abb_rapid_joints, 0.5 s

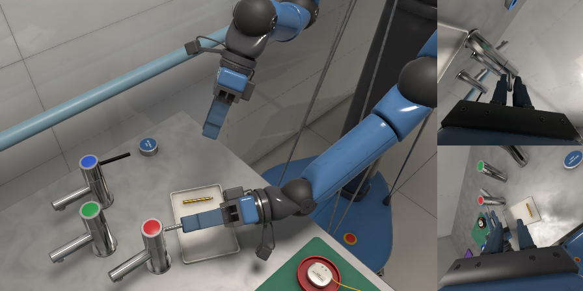R joints -17 6 115 -6 -86 -113, 558 -93 216, 58 7 -81, -62 -61 -49, 30. L joints -15 23 39 151 -31 147, 698 -14 122, 87 -50 0, 26 46 85, 17. Torso joints 757. Camera 947 293 777, -49 -46 -74, -69 72 1
T_ROB_R: MoveAbsJ [-17.0,6.0,115.3,-5.8,-86.3,-113.2], vmax, fine, tool0;
T_ROB_R: g_MoveTo 29.8;
T_ROB_L: MoveAbsJ [-15.5,23.3,38.8,151.1,-31.3,147.0], vmax, fine, tool0;
T_ROB_L: g_MoveTo 16.8;
Set_torso [757.4];

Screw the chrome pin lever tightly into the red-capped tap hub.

T_ROB_L: MoveAbsJ [-15.5,23.2,39.2,150.9,-31.1,147.3], vmax, fine, tool0;
T_ROB_L: g_MoveTo 0.0;
